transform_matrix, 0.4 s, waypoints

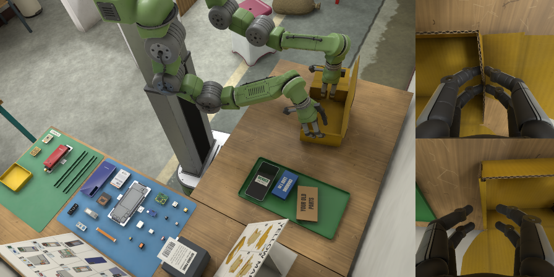R 585 -119 92, 44 3 -90, -5 100 1, 40, tips 18 -28 147, 18 28 146, -18 28 147, -18 -28 146. L 583 118 45, 1 0 -100, 0 100 0, 0, tips 19 4 146, 18 -10 146, -18 -7 143, -18 7 142. Base. Camera 636 -896 1128, -35 48 -80, 91 37 -17
right matrix: -0.894 -0.048 0.445 0.585 -0.038 0.999 0.031 -0.119 -0.446 0.011 -0.895 0.092; gripper: 0.040; thumb: 0.018 -0.028 0.147; index: 0.018 0.028 0.146; middle: -0.018 0.028 0.147; ring: -0.018 -0.028 0.146
left matrix: -1.000 -0.002 0.010 0.583 -0.002 1.000 0.001 0.118 -0.010 0.001 -1.000 0.045; gripper: 0.000; thumb: 0.019 0.004 0.146; index: 0.018 -0.010 0.146; middle: -0.018 -0.007 0.143; ring: -0.018 0.007 0.142
base: 0.000 0.000 0.000

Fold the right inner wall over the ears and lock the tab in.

right matrix: -0.998 -0.054 0.037 0.592 -0.053 0.999 0.010 -0.133 -0.038 0.008 -0.999 0.097; thumb: 0.018 -0.028 0.146
left matrix: -1.000 -0.002 0.009 0.583 -0.002 1.000 0.000 0.118 -0.009 0.000 -1.000 0.044; thumb: 0.018 -0.004 0.142; index: 0.018 -0.001 0.142; middle: -0.018 0.002 0.138; ring: -0.018 -0.002 0.138
